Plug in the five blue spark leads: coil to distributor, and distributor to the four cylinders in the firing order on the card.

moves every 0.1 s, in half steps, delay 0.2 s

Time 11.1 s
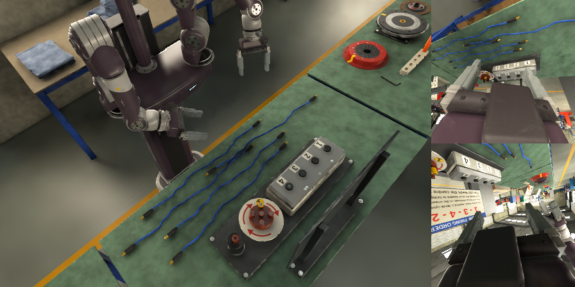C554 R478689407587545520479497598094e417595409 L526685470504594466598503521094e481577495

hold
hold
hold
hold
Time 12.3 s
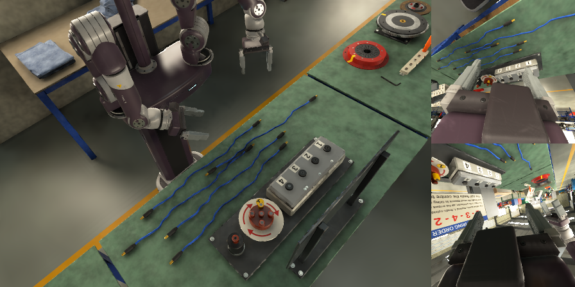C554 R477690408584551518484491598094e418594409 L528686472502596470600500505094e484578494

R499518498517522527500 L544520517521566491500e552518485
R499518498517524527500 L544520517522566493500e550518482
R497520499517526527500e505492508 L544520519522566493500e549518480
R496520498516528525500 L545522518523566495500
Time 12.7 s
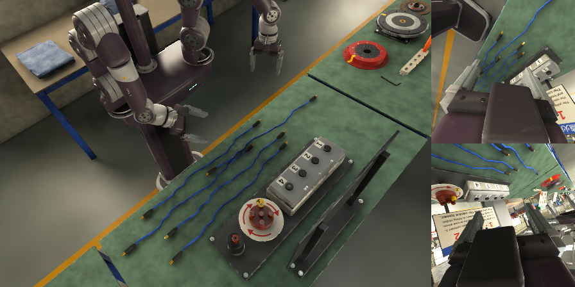C554 R478694407575564514502477597094e421590411 L538691476496599486590498457094e496581492

R496520498516528525500 L545522518523566495500
R499520498515528526500 L545522518524566496500
R499520498514530525500 L545522518525564498500
R497522499514532525500 L545524518524564501500
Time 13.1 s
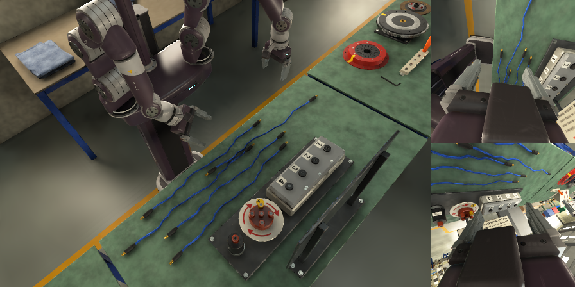C554 R477698407564577508527468591094e423588414 L548695480496600504559506419094e506585488

R496522498512534526500 L545524518525566503500
R498522497509534525500 L545524518527564504500
R497524499508536523500 L545526518527564504500
R497526499508536523500 L545526518528564506500
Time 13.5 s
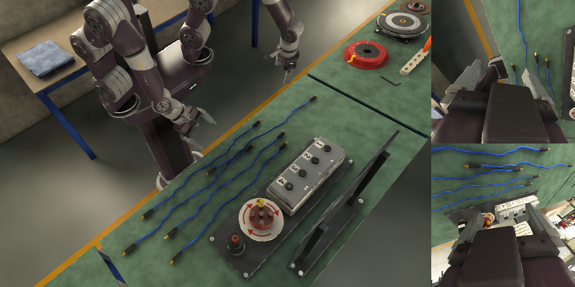C554 R477704406549587502554468578094e428587416 L558701484500597523515523404094e515592483

R496526498505538523476 L545526518529564508476
R496526498503540522500 L545528518530562509500
R496526501501542523500 L544528519530562509500
R496526501500542522500 L542528520531562511500
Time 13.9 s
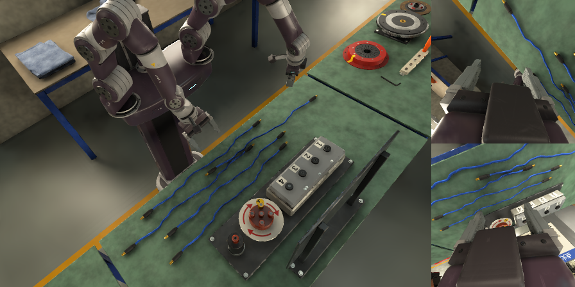C554 R477710405530595493581478555070e435591418 L570708488510590542464543417070e524602477

R496528501497542521500 L541530519532562513500
R496530498494544520500 L541530516533560514500
R498530497491546520500 L543532515533560514500
R498530497489548517500 L541534516534560516500
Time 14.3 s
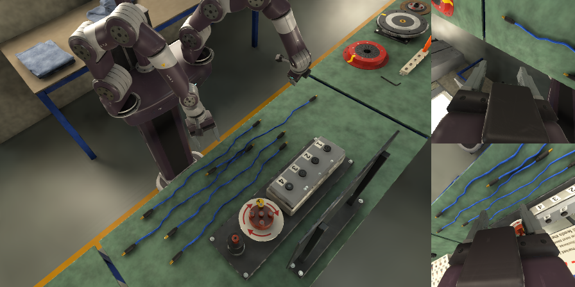C554 R477716405513598485595492530070e436597422 L578714492521582553432551448070e529609474

R497532499486548516500 L539534515534558516500
R496534501484548515500 L537534517534558519500
R494536499481550515500 L535534518535558520500
R494536499480552513500 L534536516536558519500
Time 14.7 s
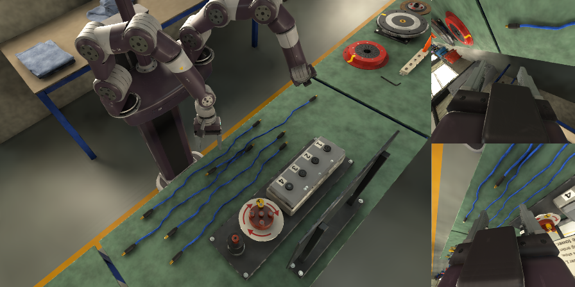C554 R477724404490596474599507491070e446609425 L589722496537571560411545501070e535622472

R497538499477552512500 L533536514535558518500
R497538499473552510500 L530540514535558520500
R496538498471552507500 L528540513535556520500
R496536498473548506500 L522536512531550515500
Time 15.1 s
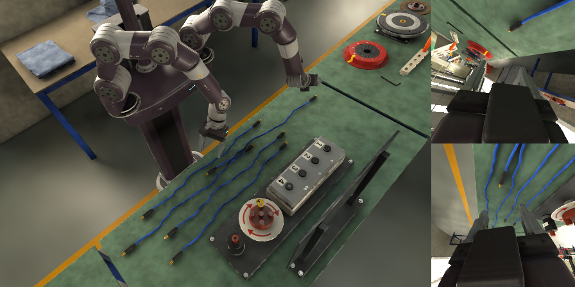C554 R477731404472590466589512457070e455618427 L596730499550564559414528542070e539630472

R497534499474542505500 L515532509528544513500
R497532499478536503500 L513532508522538512500
R494536499485524503500 L514534507514524507500
R496534498492512503500 L512532507506510501500
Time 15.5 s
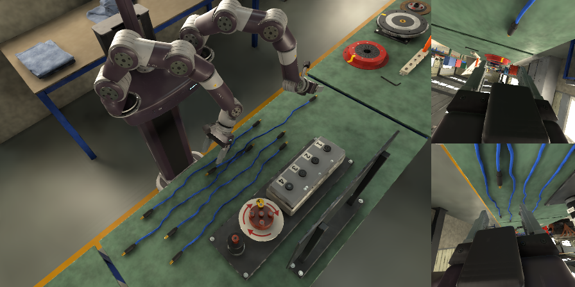C554 R477738404455580461569503428070e464632428 L602738501562558553432505574070e541639475

R497520499 L505518504502502499500
hold
hold
hold
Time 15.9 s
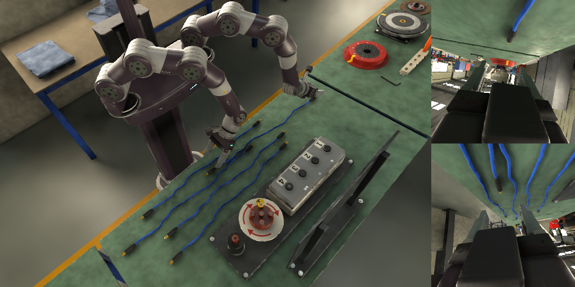C554 R477744404450577461562500422070e473638428 L604744502564557551438500579070e543646477

hold
hold
R497498499 L498496501
R497496499
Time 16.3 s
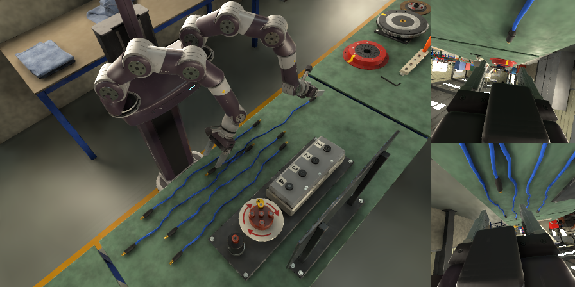C554 R476744404451578461563500422070e473638428 L604743502564557551438500579070e543646477

L496496501
hold
hold
R492514498500500500460 L499510506500500500460
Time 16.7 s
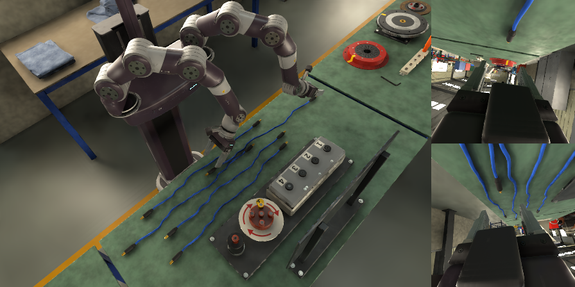C554 R476744404451578461563500422070e473637428 L604743502564557551438500578070e543646477

R489530498498500501460 L499526510500502500460e513526506
R486540497498500501472 L500536512500502500466
R486544497498502501500 L500538512
R486546497497502502500e516544499 L501540509
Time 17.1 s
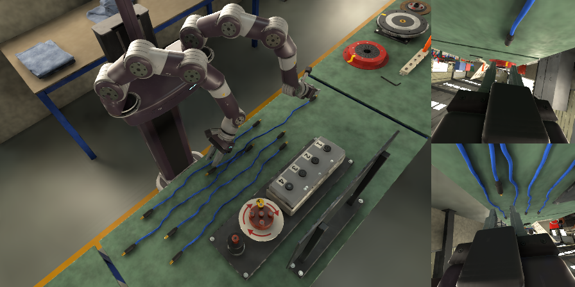C554 R475748403450577460563500422030e473640428 L604747504564557550439500579029e544649478

R489546498e517542501 L498540508499502498500e499528506
R492540498498500501500 L497536507
R494530499 L498528504
R497522499 L497520499
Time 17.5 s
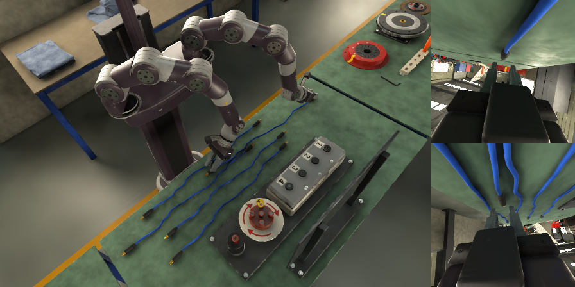C554 R473758403448575459562500422027e476649428 L605756505565558550439500579027e545657480

R497518499 L496516498
R497510499 L497510499
R498506501 L497506499
R498502501
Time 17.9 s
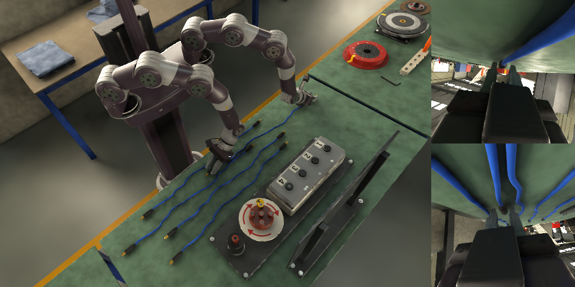C554 R473763402448575459562500421027e476655428 L605761506565557550439500579027e545664480

hold
hold
R497500499500500500473 L497500499500500500473
hold
hold
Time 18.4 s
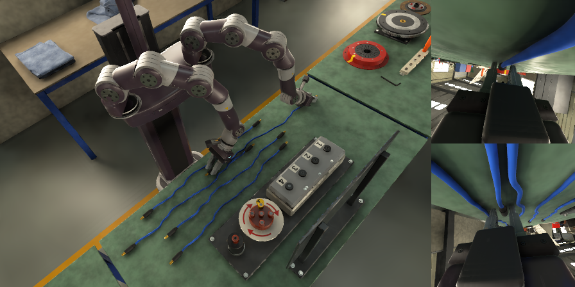C554 R473763402448575459562500422027e476656428 L605762506565557550439500579027e545664480

hold
hold
hold
R498480497492498495500 L498480497495496496500
R498460494484498494500 L499458491488488489500
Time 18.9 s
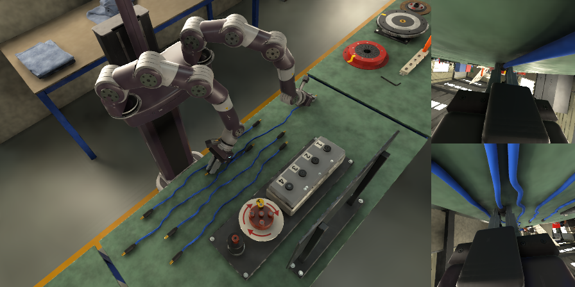C554 R473763403448575459562500421014e476656428 L605762506565557550439500579014e545664480

R498442489472498487500 L499438484475478480500
R500436481461498480500 L495432474464470473500
R504434473458500472500 L494432466459468470500
R510436467462502467500 L498436461457466471500
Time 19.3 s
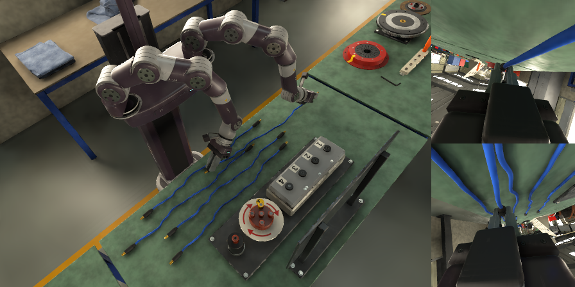C554 R473755400455572448562484424014e475649431 L605753503566557550432516571014e545657478

R516440466467504464500 L504442462455468472500
R520444465472504464500 L508446461455468472500
R525448465476506459500 L511450462455468472500
R528450463481508455500 L512452464454470473500
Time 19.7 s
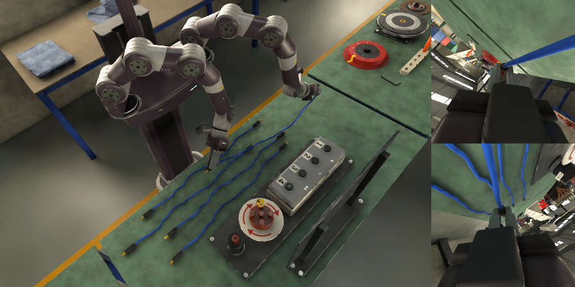C554 R477740393473565429551447432014e471637434 L606739494567558547426555539014e541643473

R529454460484510453500 L512456464452472474500
R530456459486512452500 L510460460451472477500
R531458456489512450500 L507462455451472479500
R533460455494514447500 L502464451450472482500
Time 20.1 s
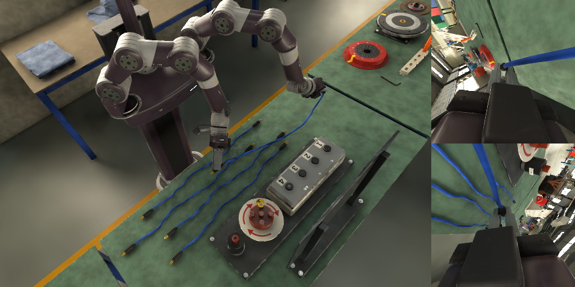C554 R483732386487563423528428437014e467631432 L608731487568559543433574505014e539637471

R532464453498516446500 L495468444448472486500
R531466452503518446500e482472464 L486470438446474487500
R529468450506518443500e480474463 L476474430445476493500
R529472450511520443500 L467476419444478498500
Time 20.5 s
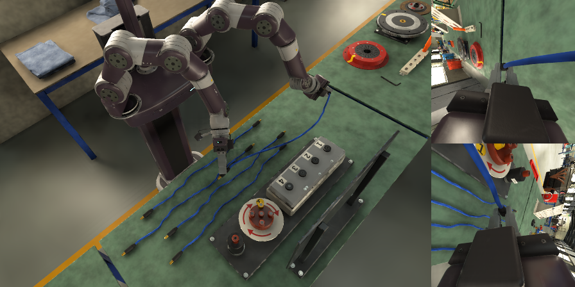C554 R491724376503562422492422438014e462626426 L609724476568565534447576463014e536630469

R527478449515520445500 L451480410446482504500
R527478449518520448500 L441482402448484508500
R522484453522520453500 L432488399453488512500
R519488456525520458500 L429490398458490516500
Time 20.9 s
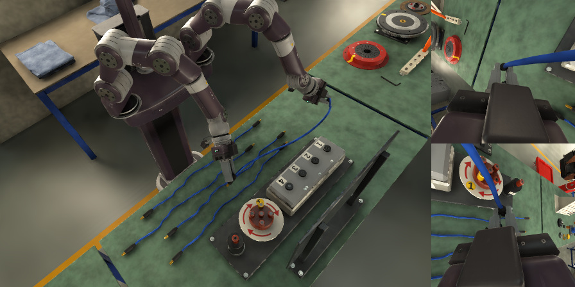C554 R498720365517565426453439436014e457621418 L601720458565574517457555429014e530622465

R518492462525518462500 L426494400462494518500e471474474
R520492468526516466500 L424496401464496518500e474478474
R522496476525512472500 L422498403467498519500e473484472
R526496481523510473500 L422500403470500520500
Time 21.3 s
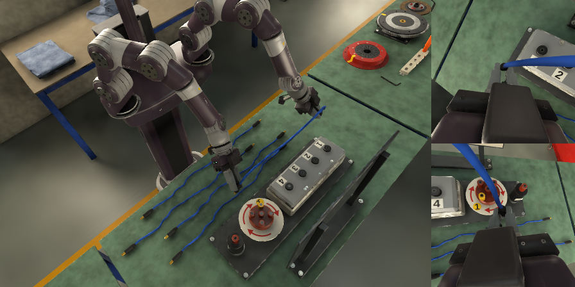C554 R503718356527571435430468436014e452619411 L587718436557582498459527413015e522616460

R529498479517508479500 L424502401477506515500
R533502474511504483500 L430504400485514510500
R547506477501500487500 L437506396491522504500
R559508481497498488500 L445510393492524498500
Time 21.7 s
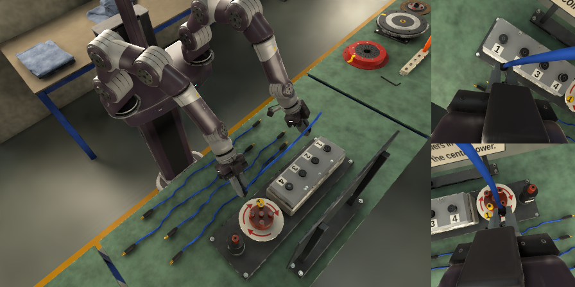C554 R509718351535575444421490439014e450620406 L572719415547586481456505410015e516613454

R573512481493496485500 L458516391492522495500
R578516478490496485500 L471520397491520494500
R562518474492498488500 L494520421491514494500
R537514473493500490500 L512516452494506494500
